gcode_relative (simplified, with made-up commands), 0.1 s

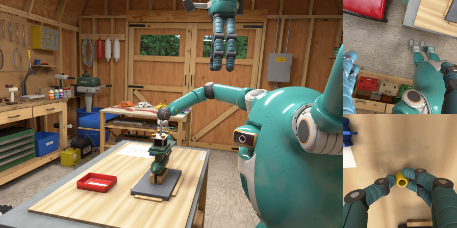R 461 -388 29, 2 1 -100, -98 20 -1, 10, tips 0 -13 145, 12 11 146, -12 16 147. L 305 317 504, 0 0 -100, 0 -100 0, 126, tips 0 75 145, 12 -74 147, -12 -74 147. Base. Camera 384 862 485, 3 -98 -17, -100 -4 5

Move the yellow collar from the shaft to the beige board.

T1 G91 G1 X0.0 Y0.0 Z0.0 A0.0 B0.0 C0.0 S13.4
T1 M100 (thumb) 0.0 -1.7 0.2
T1 M100 (index) 0.0 2.1 0.0
T1 M100 (middle) 0.0 1.0 0.0
